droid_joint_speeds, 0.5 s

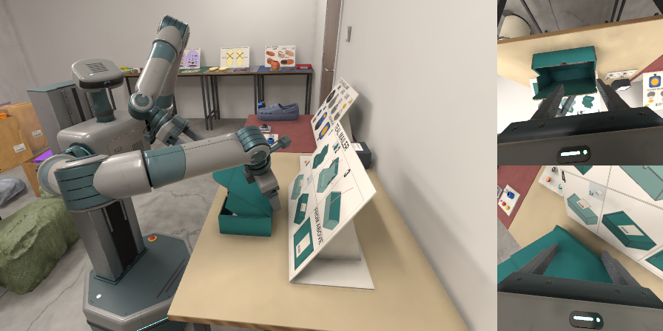R joints 111 29 -104 74 -46 69 1, 705 -73 909, 0 56 -83, 61 -66 -44, 110. L joints 153 -2 -111 120 -85 73 127, 502 -48 994, 76 16 -64, -22 98 -1, 82. Torso joints 456. Base. Camera 893 -749 1367, -31 83 -46, 94 33 -4

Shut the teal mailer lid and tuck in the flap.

[0.00, 0.00, 0.00, 0.01, 0.00, -0.01, 0.01, 0.14, -0.09, -0.06, 0.02, -0.33, 0.09, 0.05, -0.29, 0.34, 0.000, 0.000, 0.000, 0.000]
